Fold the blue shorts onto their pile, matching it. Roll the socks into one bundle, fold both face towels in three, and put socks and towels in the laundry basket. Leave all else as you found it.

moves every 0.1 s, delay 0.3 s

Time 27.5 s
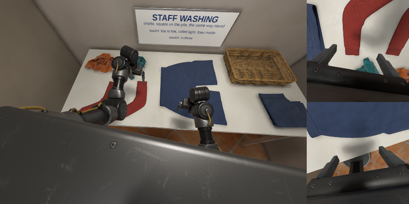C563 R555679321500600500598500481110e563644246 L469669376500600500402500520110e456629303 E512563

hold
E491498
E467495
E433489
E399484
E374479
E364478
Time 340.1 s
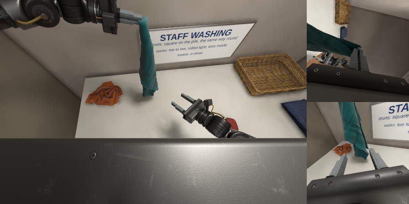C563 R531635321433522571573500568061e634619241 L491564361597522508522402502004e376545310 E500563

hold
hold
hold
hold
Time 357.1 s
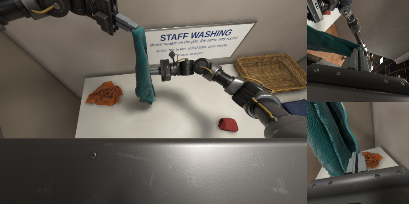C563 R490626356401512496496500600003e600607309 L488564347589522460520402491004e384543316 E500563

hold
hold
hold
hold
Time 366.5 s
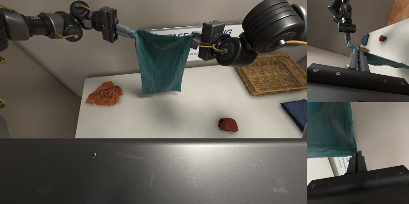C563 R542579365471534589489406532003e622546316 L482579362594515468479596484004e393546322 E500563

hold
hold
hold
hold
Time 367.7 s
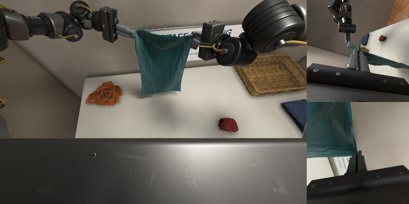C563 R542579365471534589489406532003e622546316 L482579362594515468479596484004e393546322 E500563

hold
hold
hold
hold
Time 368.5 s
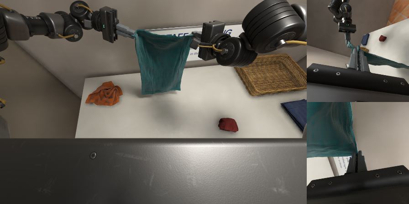C563 R542579365471534589489406532003e622546316 L482579362594515468479596484004e393546322 E500563

R501500501500500501500 L501500501500499500500
R508501509498501506500 L508500510498496500500
R517501518496501511500 L516501519495494501500
R525500524497499510500 L523501525493492502500
R529499525499497507500 L526500526493492502500
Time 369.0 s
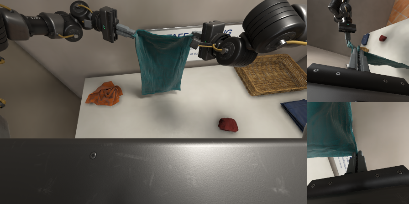C563 R543579366471535589492406534003e625550315 L483579364594515470479596483004e394546322 E500563

R528499523500496504500 L524500523493492502500
R523498520500495502500 L520500521493492501500
R520498518499495502500 L516500518493492501500
R519499516499496502500 L516501517493493501500
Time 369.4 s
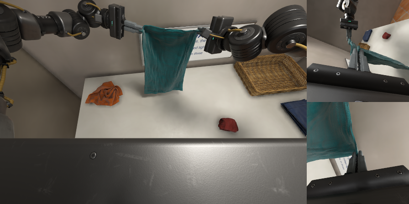C563 R551580375466535587500407538003e637565300 L492579373596515478479594472004e400549325 E500563

R520501514499497502500 L517501515494494501500
R520502512499497502500 L518501513494494501500
R519502510498497502500 L517501511494494501500
R516501508498497501500 L514501509494495501500
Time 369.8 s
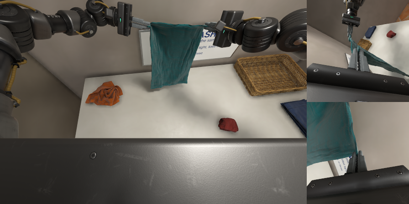C563 R560580382460536584500408539003e644566294 L499579380598515485481590462004e407550327 E500563

R512501506498497501500 L511501507495496500500
R511501505498498501500 L508501506495496500500
R510502504498498501500 L508502505496497500500
R509502503498499501500 L507502503496497501500
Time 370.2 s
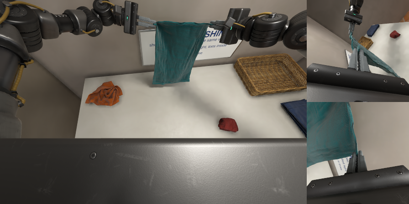C563 R566580385456537582500409541003e645566291 L505580384598515490482587454004e410551329 E500563

R507503502498499501500 L505503502497498501500
R504503501498500500500 L502503501497498500500
R501503499498500500500 L500504499497499500500
R500504496497500500500 L499505496
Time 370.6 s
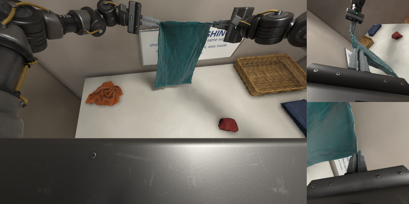C563 R569581387454539580500410544003e646566289 L508581385599515493484584449004e412551329 E500563

R500507491 L498507492498501501500
R500509487497500500500 L499509488
R501511483497500500500 L500510484499502501500
R501512481497500500500 L500512480499502501500
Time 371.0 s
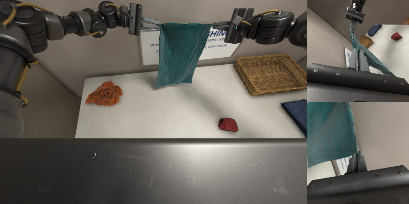C563 R570583386453541578500411546003e647566289 L508583384599515493484583447004e412552329 E500563

R500514479497500500500 L499514478498502501500
R499515478497500500500e508497487 L499515478498502501500
R500516477496500500500e509497486 L498516478
R500516478496500500500 L499516478499501502500
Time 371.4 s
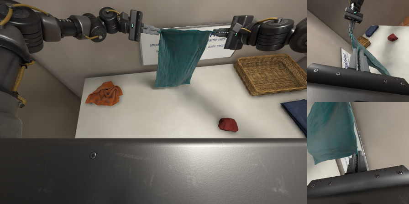C563 R570588379454544577500413550003e649566285 L508587377598516490482582446004e409552328 E500563

R500516478496500500500 L499516478498500502500
R500516479496500500500 L500515479497500502500
R500517479495500501500 L499517480497500502500e491503498
R500517479495500501500 L499518479497500502500e491504498
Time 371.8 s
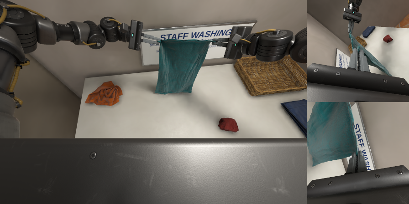C563 R570594371454548575500416554003e652565280 L508593369598517489479581444004e406550327 E500563

R500519478494499500500 L499519478496499502500e490505497
R500519477494499500500 L499519477495499502500
R500520476494500500500 L499520476495499503500
R500521475494500500500 L500521476495499503500
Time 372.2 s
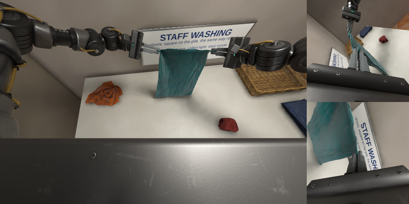C563 R570601362453552572500419559003e653566276 L508600361598519489478578441004e403552326 E500563

R500521475494500500500 L500522476495499503500e492511496
R500522475494500500500 L500522476494499502500e491514496
R500522476494500500500 L499522476494499502500e492514496
R500523475493500500500 L499522476494499503500e495511497
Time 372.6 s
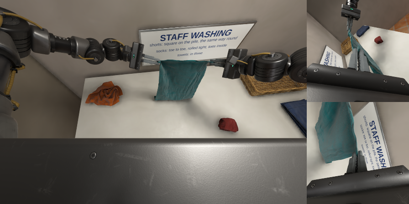C563 R570609353453557567500424565003e655567272 L508609352597521489476573436004e400555325 E500563

R500523475493500500500 L499522475494498503500
R500523475493500500500 L500522475494498503500e493516495
R501522476493500500500 L500523475494498503500e494518495
R500522475493500500500 L499523476494499503500
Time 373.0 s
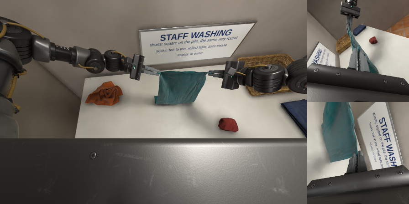C563 R570618344453563562500430571003e656567268 L509617342597523489476567430004e398560323 E500563

R500523475492500500500 L499522476494499503500
R500523476492500500500 L499523476494499502500
R500522477493500500500 L500522477494498502500
R500521477493500500500 L499522478494498503500
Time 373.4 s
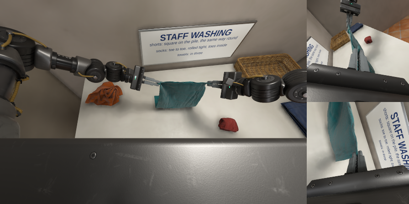C563 R570626334454568556500436577003e657568265 L509625333596526489475560424004e396566322 E500563

R500521477493500500500 L499521478494498503500e494520492
R500520478493500500500 L499520478495498503500e495520492
R500520478493499500500 L499520479495498502500e497519493
R500519479493500500500 L499519480495499502500e500515495
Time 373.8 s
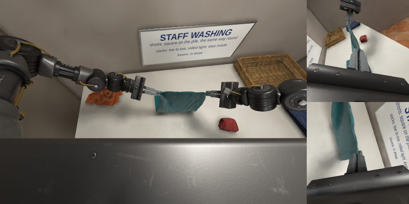C563 R570634326453573550500444583003e657569263 L509634324595528489475554419004e395572320 E500563

R501519480493500500500 L500519481495499502500
R500519480493500500500 L500519481495498503500
R500519480493500500500 L500519480495498503500
R500519480493500500500 L499518481495498503500
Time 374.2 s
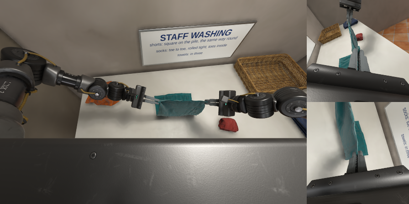C563 R570642318453577543500451587003e658571261 L509642317595530489475548416004e394580318 E500563

R500519481492500500500 L499518481495499502500
R500519481492500500500 L499519482495498502500e497521489
R500518481493500500500 L500519482495498502500e496522488
R500518481493500500500 L499518482496498503500
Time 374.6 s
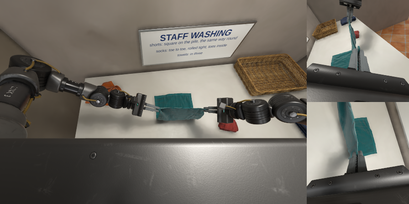C563 R570650310453581536500459591003e657573260 L509649309594532489476541412004e395585316 E500563

R500517481492500500500 L499517482496498503500
R500517482492500500500 L500517481495499503500
R500517482492499500500 L500518482495498502500
R500518482493500500500 L500518483495498502500
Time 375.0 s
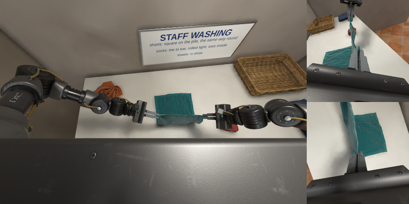C563 R570657303453584528500468595003e657575260 L509656302593535490477536410004e394592312 E500563

R501518482492500500500 L499518483496498502500
R500517482492500499500 L499517484496498502500
R500517483492500500500 L499517483496498503500
R500516484493500500500 L499516484495498503500
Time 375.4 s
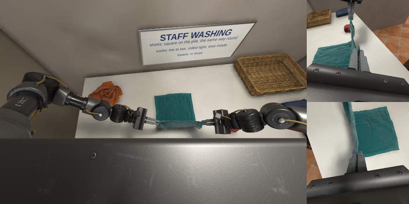C563 R570663296453586520500478598003e656578260 L509663295593536489478529407004e395598309 E500563

R501512489495500500500 L500512488
hold
hold
hold
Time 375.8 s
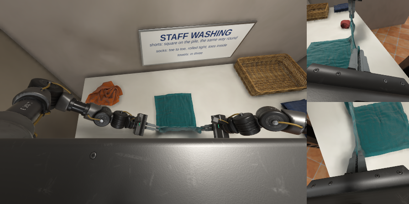C563 R570669290453588512500487599003e655581261 L509669290592539490479524405004e396603306 E500563

hold
hold
R500499499
L499500500
